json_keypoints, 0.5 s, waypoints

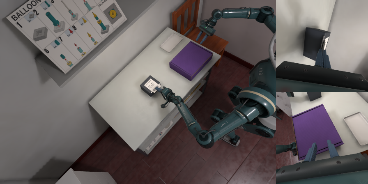R 584 -94 145, 13 63 -77, 98 -19 1, 35. L 597 402 85, 95 -3 -32, 32 0 95, 0. Base. Camera 138 767 1247, 43 -19 -88, -72 -67 -20
{"right": {"points": [568.1, -169.5, 237.0, 556.5, -88.8, 144.8, 610.6, -99.5, 145.1]}, "left": {"points": [484.0, 405.8, 123.9, 600.7, 402.0, 94.5, 594.2, 402.1, 75.6]}, "base": [0.0, 0.0, 0.000]}

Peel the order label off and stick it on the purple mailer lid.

{"right": {"points": [568.6, -169.2, 236.9, 557.0, -88.4, 144.7, 611.1, -99.1, 145.0]}, "left": {"points": [495.8, 403.8, 164.2, 612.0, 400.0, 132.7, 605.2, 400.0, 113.9]}, "base": [0.0, -0.1, 0.000]}
